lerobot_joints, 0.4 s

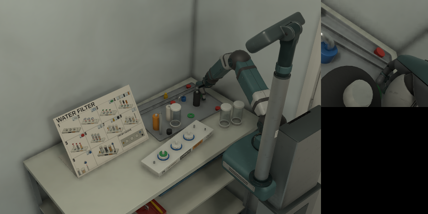R joints 18 63 76 4 0, 723 -195 2, 0 0 -100, 95 -31 0, 27, tips 15 17 108, 16 75 109, 6 44 67. Torso joints 691. Base. Camera -696 1084 1378, 65 -46 -61, -58 -81 -1
{"j1.pos": 17.7, "j2.pos": 63.0, "j3.pos": 76.4, "j4.pos": 3.8, "j5.pos": 0.2, "grip.pos": 28, "thumb_x.pos": 15.0, "thumb_y.pos": 17.3, "thumb_z.pos": 108.4, "index_x.pos": 16.0, "index_y.pos": 75.5, "index_z.pos": 108.7, "middle_x.pos": 6.1, "middle_y.pos": 43.5, "middle_z.pos": 67.1, "t1.pos": 690.8, "forward.pos": 0.0, "left.pos": 0.0, "turn_left.pos": 0.0}

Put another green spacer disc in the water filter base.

{"j1.pos": 17.7, "j2.pos": 63.3, "j3.pos": 76.4, "j4.pos": 3.6, "j5.pos": 0.2, "grip.pos": 23, "thumb_x.pos": 16.4, "thumb_y.pos": 22.4, "thumb_z.pos": 105.9, "index_x.pos": 16.4, "index_y.pos": 70.9, "index_z.pos": 107.1, "middle_x.pos": 6.1, "middle_y.pos": 44.5, "middle_z.pos": 65.6, "t1.pos": 690.6, "forward.pos": 0.0, "left.pos": 0.0, "turn_left.pos": 0.0}
